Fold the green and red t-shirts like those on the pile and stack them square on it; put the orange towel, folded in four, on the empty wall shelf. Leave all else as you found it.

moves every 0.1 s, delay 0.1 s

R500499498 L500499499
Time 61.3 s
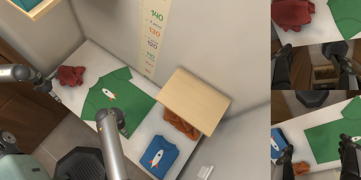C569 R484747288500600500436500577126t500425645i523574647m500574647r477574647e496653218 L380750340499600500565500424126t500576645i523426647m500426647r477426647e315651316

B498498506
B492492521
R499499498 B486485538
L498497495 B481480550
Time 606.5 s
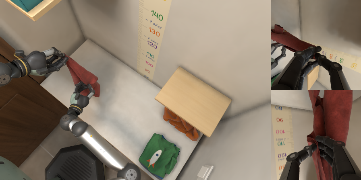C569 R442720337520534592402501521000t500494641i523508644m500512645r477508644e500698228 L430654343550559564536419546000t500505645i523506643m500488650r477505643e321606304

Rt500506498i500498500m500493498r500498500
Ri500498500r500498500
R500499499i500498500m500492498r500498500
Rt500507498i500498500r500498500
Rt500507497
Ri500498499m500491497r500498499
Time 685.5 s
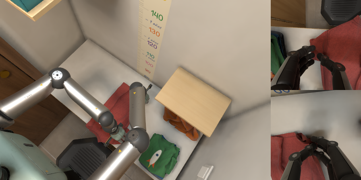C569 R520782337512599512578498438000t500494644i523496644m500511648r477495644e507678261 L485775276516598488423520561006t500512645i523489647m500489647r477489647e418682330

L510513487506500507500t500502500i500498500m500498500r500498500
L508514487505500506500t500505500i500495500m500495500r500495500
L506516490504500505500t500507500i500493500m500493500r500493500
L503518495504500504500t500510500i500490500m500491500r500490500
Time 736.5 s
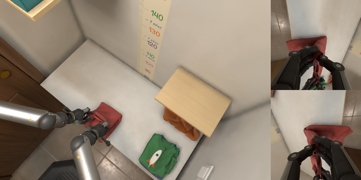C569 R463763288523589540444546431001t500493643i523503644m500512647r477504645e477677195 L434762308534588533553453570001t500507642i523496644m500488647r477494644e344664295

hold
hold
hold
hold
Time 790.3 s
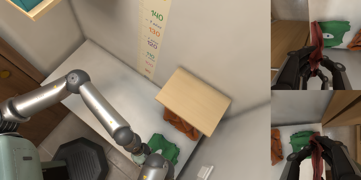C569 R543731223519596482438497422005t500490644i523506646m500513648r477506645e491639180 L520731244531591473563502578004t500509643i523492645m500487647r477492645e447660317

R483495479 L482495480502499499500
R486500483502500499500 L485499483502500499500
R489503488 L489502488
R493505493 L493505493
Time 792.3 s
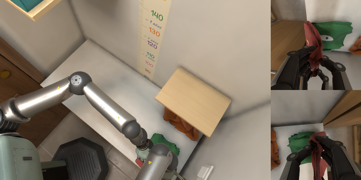C569 R549740229516596475437490423005t500490644i523506646m500513648r477506645e491647192 L525740249526591467564509576004t500509643i523492645m500487647r477492645e447666318

R507509511 L507509512499500500500
R507510510499500500500 L507509511
R507510509 L506510510
R506511509 L506510509
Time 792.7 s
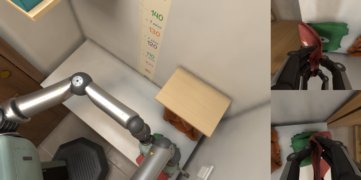C569 R553745234515596475437490423005t500490644i523506646m500513648r477506645e490654201 L529745254526590466564510576004t500509643i523492645m500487647r477492645e447669318

R505510508501500499500 L506510508501500499500
R504511507502500498500 L505511508502499499500
R505512506502500498500 L504511507502499499500
R504513506502500498500 L504512507502500498500
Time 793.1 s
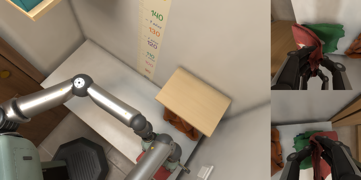C569 R556750238517596476437492423005t500490644i523506646m500513648r477506645e489660208 L532750258527591468563508577004t500509643i523492645m500487647r477492645e448671317

R504513506502500498500 L504513507502500498500
R504513505502500498500 L504513507502499498500
R503514505 L504513506
R503514504502500498500 L504513506502499498500
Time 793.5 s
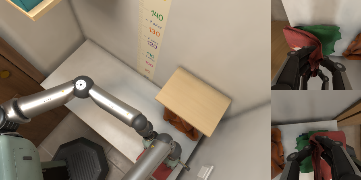C569 R559756241519596479437495422005t500490644i523506646m500513648r477506645e488666210 L535756261529591471563505577004t500509643i523492645m500487647r477492645e448674316

R502514505503499497500 L503513505503499497500
R502514503504499497500 L502514505503499497500
R501514503503500497500e501516498 L502514504503499497500e502506495
R501514503503500497500e502517498 L502513504503499497500e503505494
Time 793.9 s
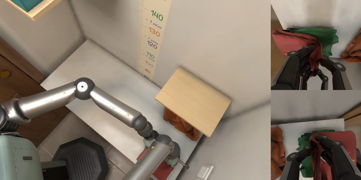C569 R561763244522596483438501422005t500490644i523506646m500513648r477506645e489670210 L537763264533591475562499578004t500510643i523492645m500487647r477492645e449677316

R501514502503499497500e503514496 L502513504503499497500
R501511502503499498500 L501511503
R500508501502500499500 L500508502502500499500
R499503500 L499503501
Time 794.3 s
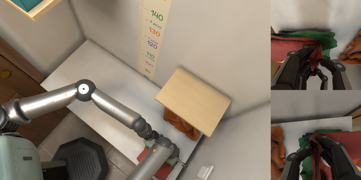C569 R562769245525596487439506421005t500490644i523506646m500513648r477506645e490675208 L538768265536591478561495579004t500510643i523492645m500487647r477492645e449679315

R498500499501500499500
hold
L499499500
hold
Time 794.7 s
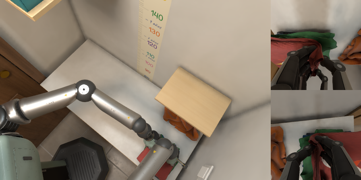C569 R562769245526596488439507421005t500490644i523506646m500513648r477506645e491675207 L538769266536591479561494579004t500510643i523492645m500487647r477492645e449680314

hold
hold
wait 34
R498499499501500499500t500509496i500497499m500490497r500497499 L499499500502499498500t500493497i500502500m500507497r500502499
R499499500503499498500t500504498i500501500m500493498r500501500 L499498501503499497500t500498499i500499500m500504498r500499500
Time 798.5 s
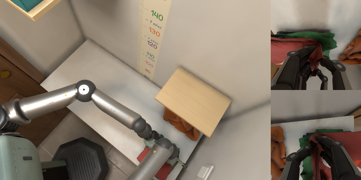C569 R562769245526596488439507421005t500490644i523506646m500513648r477506645e491675207 L538769266536591480561493579004t500510643i523492645m500487647r477492645e449680314

R499498499504499497500t500496500i500507501m500500499r500507501 L499497501503499497500t500505501i500494501m500499499r500493501
R499498499503500497500t500497501i500505501m500498499r500505501 L499498501504499498500t500505502i500495502m500499500r500494502
R499498500503500497500t500494501i500508501m500502499r500508501 L499498501504499498500t500509502i500492502m500495500r500491501
R499498501504499497500t500496501i500503500m500500499r500505501 L500498502503499497500t500506501i500496501m500497500r500496501
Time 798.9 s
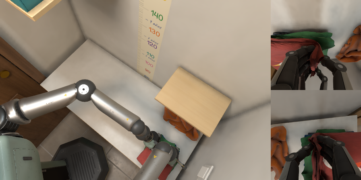C569 R562769246530595493440513421009t500487645i523511646m500513647r477511646e493672201 L539769266540590485560486579010t500514644i523487646m500486647r477487646e449679314

R500497501504499497500t500493500i500505500m500504499r500506500 L500498502503499497500t500507500i500494500m500495500r500495500
R500497501503500497500t500498500i500501500m500501500r500501500 L499498501503499498500t500501500i500499500m500499500r500499500
R499498501503500497500t500497500i500504500m500504500r500503500 L500497501504499497500t500503500i500496500m500497500r500496500
R499498501504499498500t500499500i500502500m500502500r500501500 L500497501504499497500t500501500i500498500r500498500
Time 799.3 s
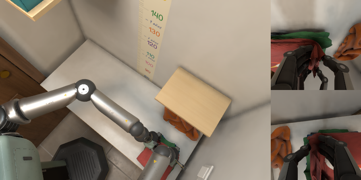C569 R563768247534594498441520422016t500481645i523515647m500516647r477516647e495671195 L539768267544589490558480579020t500520645i523483647m500482647r477482647e449678314

R499497501504499498500t500496500i500505500m500505500r500505500 L500497501503499497500t500505500i500495500m500495500r500495500
R500496501503499497500t500499500i500501500m500501500r500501500 L500497501503499498500t500501500i500499500m500499500r500499500
R499496502503499497500t500496500i500504500m500504500r500504500 L499497502503499498500t500504500i500496500m500496500r500496500
R499496501504500497500t500499500i500501500m500501500r500501500 L499496502504499497500t500502500i500498500m500499500r500499500
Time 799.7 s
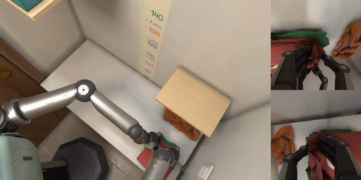C569 R563767247538592504443526422022t500479645i523519647m500519647r477519647e496670190 L540767268547588496556474579026t500522645i523479647m500479647r477479647e450678314

R499496501504500497500t500496500i500504500m500504500r500504500 L499497502504499497500t500505500i500495500m500495500r500496500
R500496501503499497500t500499500i500501500m500501500r500501500 L500497500503499497500t500501500i500499500m500499500r500499500
R500496502503499497500t500496500i500504500m500504500r500504500 L500497501503499498500t500504500i500496500m500496500r500496500
R499497501503500498500t500499500i500501500m500501500r500501500 L499497502503499498500t500501500i500499500m500499500r500499500
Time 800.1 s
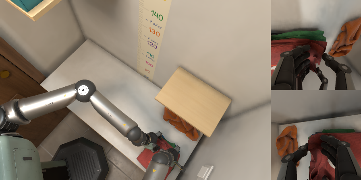C569 R564766248542590509445533423027t500477645i523522647m500522647r477522647e497669185 L540766268551586501553468578032t500526645i523476647m500476647r477476647e450677313

R500496501504500497500t500496500i500504500m500504500r500504500 L499496502504499497500t500505500i500496500m500496500r500496500
R499496502504499497500t500499500i500501500m500501500r500501500 L499496502504499497500t500501500i500499500m500499500r500499500
R499496501503499497500t500496500i500504500m500504500r500504500 L499496501503499497500t500504500i500496500m500496500r500496500
R499496501503499497500t500493500i500506500m500506500r500506500 L499496501503499498500t500507500i500494500m500494500r500493500
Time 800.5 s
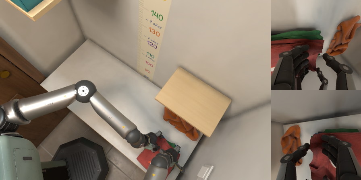C569 R564765249545588514447539425032t500474645i523524647m500524647r477525647e498668181 L540765270554584506551461577038t500529645i523473647m500473647r477473647e450676312

Rt500490500i500509500m500509500r500509500 Lt500510500i500490500m500490500r500490500
R499498500t500489500i500511500m500511500r500511500 Lt500510500i500490500m500490500r500490500
Rt500490500i500509500m500510500r500509500
hold
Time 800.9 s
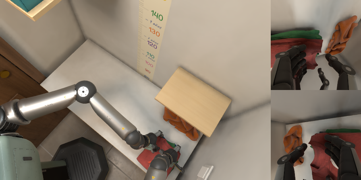C569 R564764249547587516448542425052t500464646i523534647m500534647r477534647e498668179 L540764270555583508550459576056t500538645i523463647m500463647r477463647e450675311

Ri500503500m500503500
L499498500
hold
R499499501
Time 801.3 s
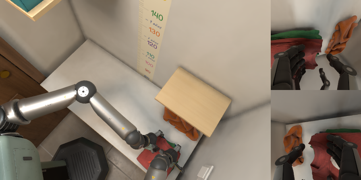C569 R564764249547587516448542425061t500459646i523538647m500539647r477538647e498668179 L541764270555583508550459576061t500540645i523461647m500461647r477461647e451675311

hold
hold
hold
hold
R497492499 L498492501501500499500
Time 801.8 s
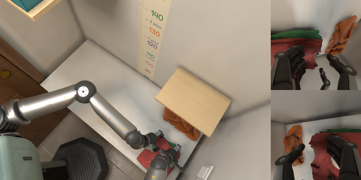C569 R564764250547587516448542425061t500459646i523538647m500539647r477538647e498668179 L541764270555583508550459576061t500540645i523461647m500461647r477461647e451675311

R496485499 L497484502
R494478498501500499500 L495477504501499499500
R491474498 L493475506502500498500t500499500i500501500m500501500r500501500e498484505
R490474497501500499500t500501500m500499500 L492479509503501499500
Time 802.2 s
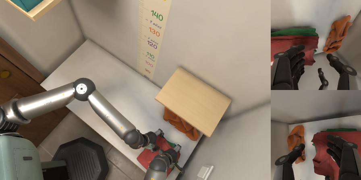C569 R563758249548586517449543425061t500459646i523538647m500539647r477538647e498664177 L540757271556582510549457576061t500540645i523461647m500461647r477461647e450672313

R489477497502500499500i500499500m500498500r500499500 L491485511504503500500i500502500m500502500r500502500
R488479495502500500500t500503499 L489488513505504500500t500497500
R487480495502499500500t500507499i500496500m500497500r500496500 L487489516506504500500t500498500
R486480495t500502500i500498500m500498500r500498500 L485491518505505500500t500497500i500501500m500501500r500501500
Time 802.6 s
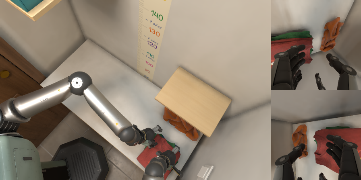C569 R558748247548585519449545427058t500461645i523538647m500537647r477538647e497658170 L536750276557581513552452570058t500539645i523463647m500463647r477463647e447665317

R485483494501500500500t500504500i500497500m500497500r500497500 L484492520505505500500t500494499i500504500m500504500r500504500
R484483493502500500500t500501500i500499500m500499500r500499500 L482493524506504500500t500499500i500501500m500501500r500501500
R483485492502499499500i500498500m500498500r500498500 L481494526506504500500t500496499i500503499m500503499r500503499
R482486492502499499500t500503500 L479495528505505500500t500500501i500502500m500502500r500502500
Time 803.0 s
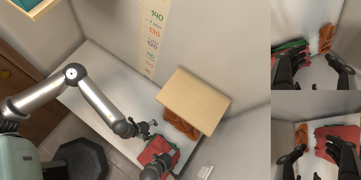C569 R552740244549585522450547427053t500464645i523535647m500535647r477535647e496654163 L529747286558580516557446562053t500535645i523465647m500465647r477465647e442661325

R481489492t500501500i500498500m500498500r500498500 L478496528505505500500t500499500e481491523
R484492493501500500500t500503500 L482497524504504500500r500501500
R488495494501500500500t500499500 L486499518503502501500i500501500m500501500
R494498496t500499500 L492500510502501501500
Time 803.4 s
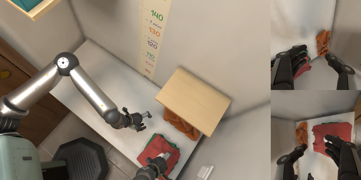C569 R545736241549584524451549428050t500466645i523534647m500533647r477534647e494651156 L521746297559579517561442555050t500535645i523466647m500466647r477466647e434658335

R498499499t500499500
hold
hold
hold
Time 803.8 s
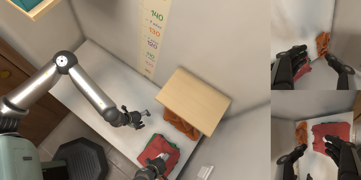C569 R544736241549584524451549428050t500465645i523533647m500533647r477533647e494651155 L520746298559579518562442554050t500534645i523467647m500467647r477467647e433658337

hold
hold
hold
L499500500
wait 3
L502502503501502499500
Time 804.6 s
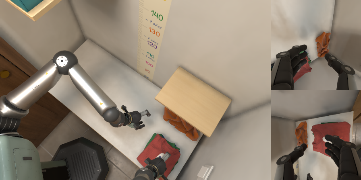C569 R544736241549584524451549428050t500465645i523533647m500533647r477533647e494651155 L520746298559579518562442554050t500534645i523467647m500467647r477467647e433658337

L506506508502506499500
L510510513503509499500
L513513516505511499500t500501500
L515515516505512499500
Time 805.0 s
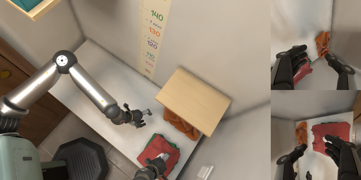C569 R544736241549584524451549428050t500465645i523533647m500533647r477533647e494651155 L523749302561578515565440547050t500534645i523467647m500467647r477467647e431660339

L516516514505512499500
L516516514505513498500
L516518513505513498500i500499500m500499500r500499500
L516519512505512498500
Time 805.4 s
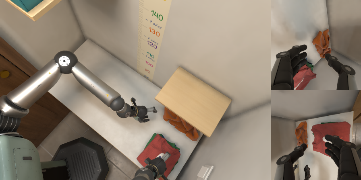C569 R544736241549584524451549428050t500465645i523533647m500533647r477533647e494651155 L530757308564576509572436529050t500535645i523467647m500467647r477467647e430664341

L517519510505512499500
L517519510505512499500e506518495
Re501501503 L517519509505512498500e506522495
L517521508505510498500
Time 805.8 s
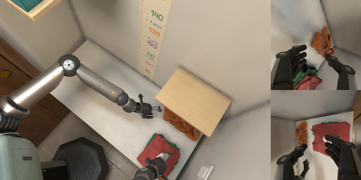C569 R544736241549584524451549428050t500465645i523533647m500533647r477533647e494651155 L538765313566575503574434510051t500535645i523466647m500466647r477466646e432671340

L518522506504509498500e509526489
L520523504504508498500e510531486
L520524503504508498500
L517520501503507498500
